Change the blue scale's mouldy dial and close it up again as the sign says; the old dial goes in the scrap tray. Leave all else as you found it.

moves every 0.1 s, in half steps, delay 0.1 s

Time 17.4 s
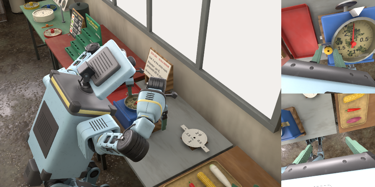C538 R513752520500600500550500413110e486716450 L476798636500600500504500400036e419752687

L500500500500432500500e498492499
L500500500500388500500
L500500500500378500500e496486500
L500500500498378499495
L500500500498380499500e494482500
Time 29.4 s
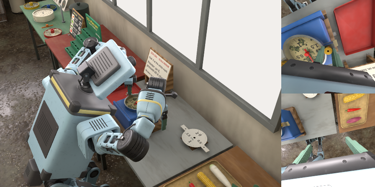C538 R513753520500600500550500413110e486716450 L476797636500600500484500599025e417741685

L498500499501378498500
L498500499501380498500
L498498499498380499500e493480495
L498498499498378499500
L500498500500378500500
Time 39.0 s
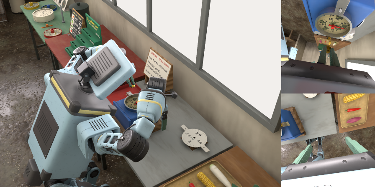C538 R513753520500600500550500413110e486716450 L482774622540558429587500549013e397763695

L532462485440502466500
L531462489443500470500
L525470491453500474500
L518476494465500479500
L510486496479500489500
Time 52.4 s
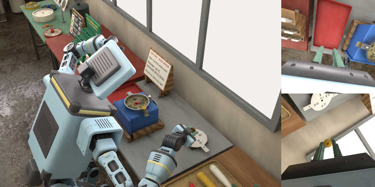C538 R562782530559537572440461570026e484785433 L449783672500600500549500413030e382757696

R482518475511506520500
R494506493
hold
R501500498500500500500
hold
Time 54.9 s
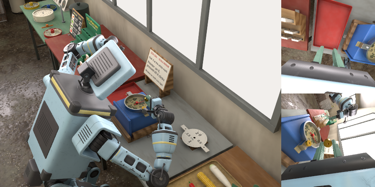C538 R500775595455517588502402520026e513807482 L449783672500600500549500413030e382757696

R404498575463470506500
R402506568456474501500
R404514558450478496500
R411520547447484491500
R422526537446492484500
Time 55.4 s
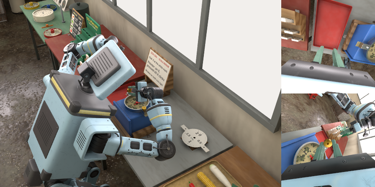C538 R472776616433547558495420559026e522790522 L449783673500600500549500413030e382757696

R434530529446498478500
R448532521448504474500
R461532516451510471500
R474532511455516468500
R487530505458518465500
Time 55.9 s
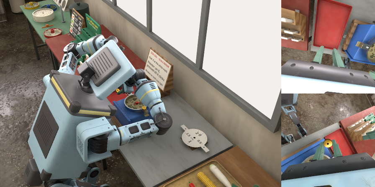C538 R458784622447579531484455588026e519772541 L449783673500600500549500413030e382757696

R498526504463522465500
R506522502466526462500
R515516500469528459500
R520510500475528461500
R520506498483524469500
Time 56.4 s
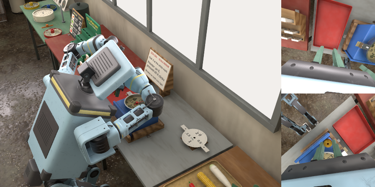C538 R458790623482598508497491600026e509754555 L449783673500600500549500413030e382757696

R516502498490516478500
R509500499494508489500
hold
hold
hold
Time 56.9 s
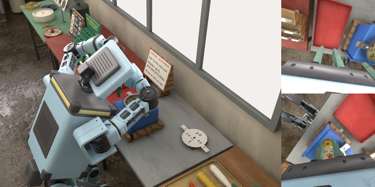C538 R461791623500600500509500600026e504747559 L449783672500600500549500413030e382757696

hold
R504520500
R510542498
R510556498
R505556498
R502540501
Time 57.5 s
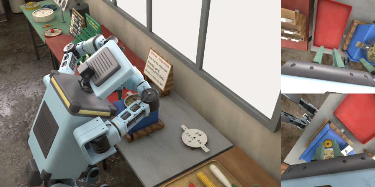C538 R462799622500600500509500600026e506751559 L449783673500600500549500413030e382757696

R500522500
hold
R500502500
R500502500
hold
R500502500500500500510
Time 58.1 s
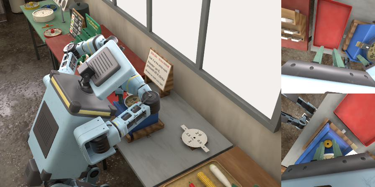C538 R463804622500600500509500600026e507754558 L449783672500600500549500413030e382757696

hold
hold
hold
R500496500
R500482500
R503464499500502500500
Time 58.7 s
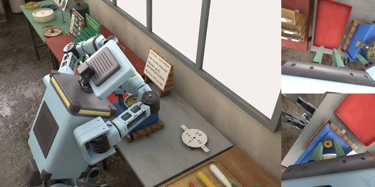C538 R463804622500600500509500600036e507754558 L449783672500600500549500413030e382757696

R512440492500506500500
R527426481500514500500
R556444460500530500500
R580470443500544500500
R595486434500548500500
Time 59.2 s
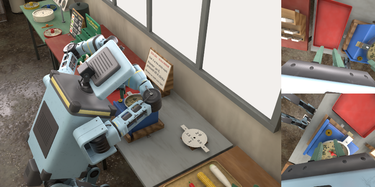C538 R469790618500600500521500598036e510747553 L449783673500600500549500413030e382757696

R595488434498548499500e544482410
R590490436498548499500e534478413
R580488443498544499500e528486418
R562494456499534502500e518496440
R543494470500522500500
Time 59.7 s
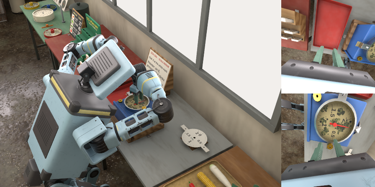C538 R493787601500600500561500579036e521744529 L449783672500600500549500413030e382757696

R521500485498510499500
R506504496498504499500
hold
R499502502
hold
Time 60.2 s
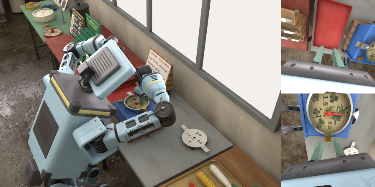C538 R499787597500600500569500572036e523743524 L449783673500600500549500413030e382757696

hold
hold
R498516499
R498532499
R500544500
R500546500
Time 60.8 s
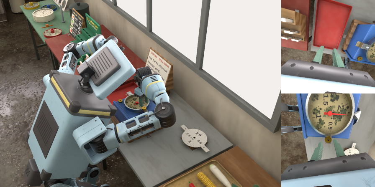C538 R499790597500600500569500572036e523745524 L449783672500600500549500413030e382757696

R500538500
R500524500
R500510500500498500500
hold
R500500500
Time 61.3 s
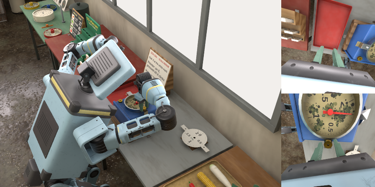C538 R499798597500600500569500573036e524750524 L449783672500600500549500413030e382757696

R500500500500500500464
hold
hold
hold
hold
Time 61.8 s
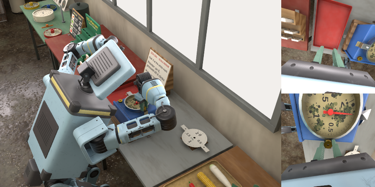C538 R499798597500600500568500573024e524750524 L449783672500600500549500413030e382757696

hold
R500500500502452501500
R500500500502404501500
R500500500503386499500
R500500500503382499500
R500500500503384499500e501510503
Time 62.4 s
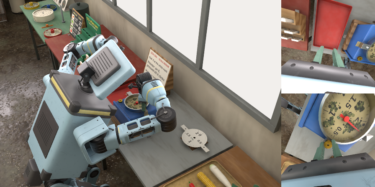C538 R499798597500600500510500600024e524752524 L449783673500600500549500413030e382757696

R500500500503382499500
R500500500503382499500
R500500500503382499500
R500500500504382500500e502508496
R500500500504382500500
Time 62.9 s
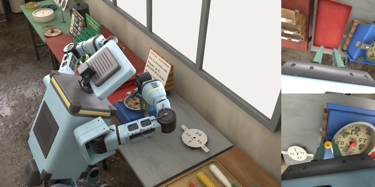C538 R499798597500600500411501545024e525756525 L449783673500600500549500413030e382757696

R500500500502384501500
R500500500502384501500
R500500500502382501500
R500500500502382501500
R500500500502382501500e500502500
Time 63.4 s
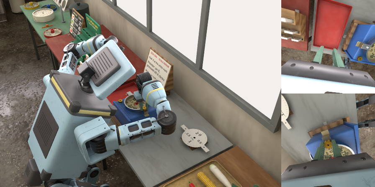C538 R499798597500600500413500452024e525758525 L449783673500600500549500413030e382757696

R500500500502382501500
R500500500503382499500
R500500500503382499500
R500500500503382499500
R500500500503382499500
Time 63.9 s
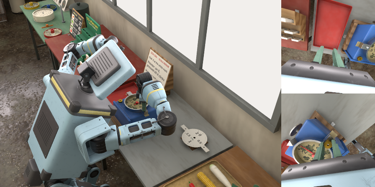C538 R499798597500600500502500400024e525760526 L449783673500600500549500413030e382757696

R500500500503382499500
R500500500503384499500
R500500500503382499500e501502498
R500500500502382501500
R500500500502382501500
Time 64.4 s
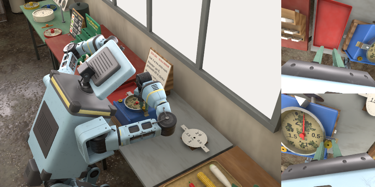C538 R499798597500600500589500455024e525762526 L449783673500600500549500413030e382757696

R500500500502392501500
R500500500502432501500
R500500500502474501500
hold
hold
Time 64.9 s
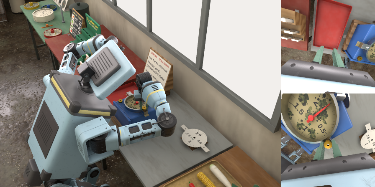C538 R499798597500600500599500517024e525764527 L449783673500600500549500413030e382757696

R500500500500550500512e501448487
R500500500499600502500e500428480
R500498500499620502500 Le501496498
R500498500500620500500
R501506498497622501500e502488496
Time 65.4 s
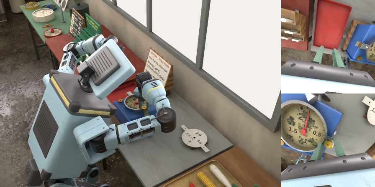C538 R498799597500600500581500441036e525755524 L449784672500600500549500413030e382757696

R502496501500622500500
R500500500499622502500
R498500499499622502500
R500500500499622502500
R500500500498620499500e497480497
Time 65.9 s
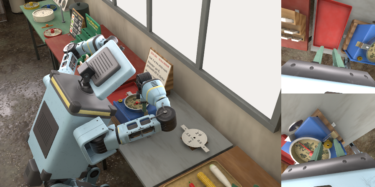C538 R499798597500600500493500400036e524751524 L449783672500600500549500413030e382757696

R500500500498622499500
R499498502499620502500
R500500500499622502500
R501500498497620501500e496480500
R500500500498616499500
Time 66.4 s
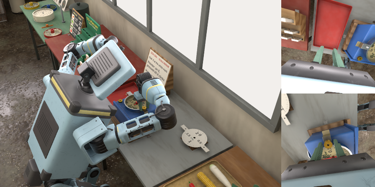C538 R499798597500600500407500463036e524747523 L449783672500600500549500413030e382757696

R499500502498612499500
R498502499499614502500
R500500500499618502500
R500498500498622499500
R500500500498622499500
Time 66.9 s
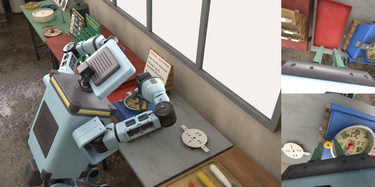C538 R499798597500600500423500564036e523743523 L449783672500600500549500413030e382756696

R500500500499620502500
R500500500499622502500
R500500500497622501500
R500500500497614501484e489472500
R500500500500542500500
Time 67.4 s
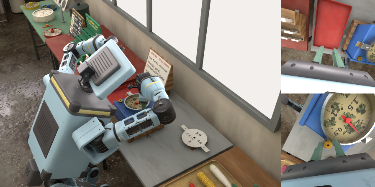C538 R499798597500600500524500597036e521738522 L449783672500600500549500413030e382756696

R500498500501446498500
R500498500500392500500
R500498500502378501500
R500498500503376499493
R500498500503378499504e506520502
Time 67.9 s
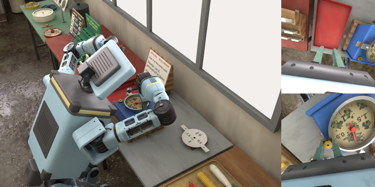C538 R499798597500600500464500593026e522740523 L449783673500600500549500413030e382757696

R500498500503378499500
R500498500502378501500
R500498500502378501500e505518498
R500498500502380501500
R500498500503380499500
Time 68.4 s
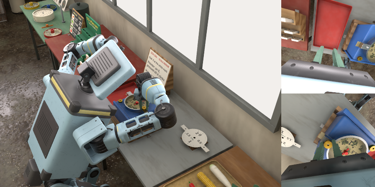C538 R499798597500600500400500508026e523746523 L449783673500600500549500413030e382757696

R500498500503378499500e503512497
R500498500502378501500
R500498500500380500500
R500498500503378499500
R500498500503378499500e501510503
